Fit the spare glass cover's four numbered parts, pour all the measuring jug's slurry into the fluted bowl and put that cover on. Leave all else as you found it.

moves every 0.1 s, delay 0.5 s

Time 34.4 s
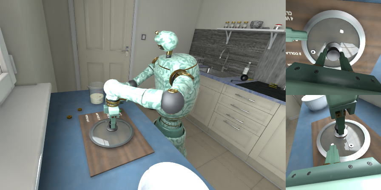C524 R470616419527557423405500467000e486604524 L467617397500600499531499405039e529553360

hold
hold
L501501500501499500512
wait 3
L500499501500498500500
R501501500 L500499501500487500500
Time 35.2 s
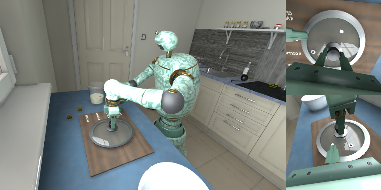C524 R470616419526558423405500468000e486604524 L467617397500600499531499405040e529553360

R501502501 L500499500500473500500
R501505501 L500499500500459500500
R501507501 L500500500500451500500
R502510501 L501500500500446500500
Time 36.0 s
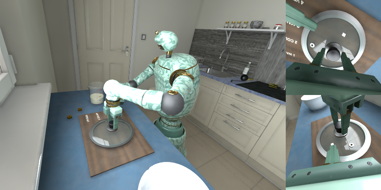C524 R470618419526558423405500468000e487605524 L467618397500600500570500428051e529554360

R500505501 L500500500500445500500
R500503500 L500499500500445500500
R500504500 L500499500500445500500
L500500500500445499500
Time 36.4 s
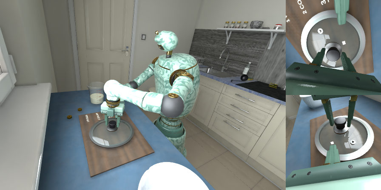C524 R471622420526557423405500468000e488607525 L467618397500600500600500499051e530557359

R500505500 L500500500500445499500
L500500500500446500500
L500500500500446500500
L500500500500445500500
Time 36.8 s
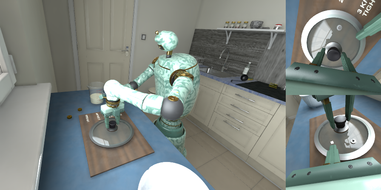C524 R471623420527557422405500468000e488607525 L467618397500600500571500570051e530560360

L500500500500445500500
L500500500500445500500
L500500499500445500500
L499500499500445499500
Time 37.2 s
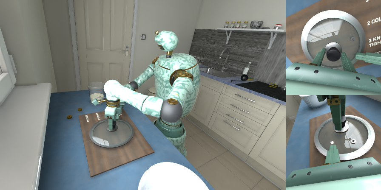C524 R471623420527557422405500467000e489607525 L467618397500600500510500600051e530563360

L499500500500445499500
L500500500500446500500
L500500500500446500500
L500500500500445500500
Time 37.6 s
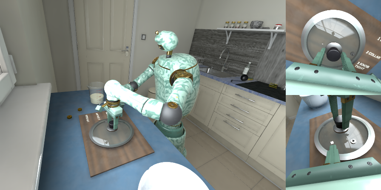C524 R471623420527557422405500467000e489607525 L467618397499600500428499570051e530567360

L500500500500445500500
L500499500500445500500
L500500500500448499500e499505502
L500500500500459499500
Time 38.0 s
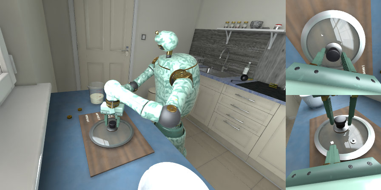C524 R471623420527557422405500467000e489607525 L467618397500600500400500498051e530570361

L499500499500472500500
L500500499500486500500
L500500500
hold
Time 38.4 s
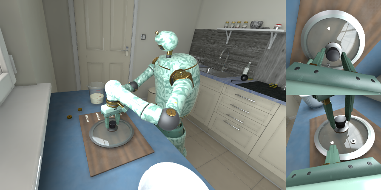C524 R471623420527557422405500467000e489607525 L467618397499600500431500427051e530575362

L500500500500500500460
L500500500500500500460
L500500500500500500460
L500500499500500500490
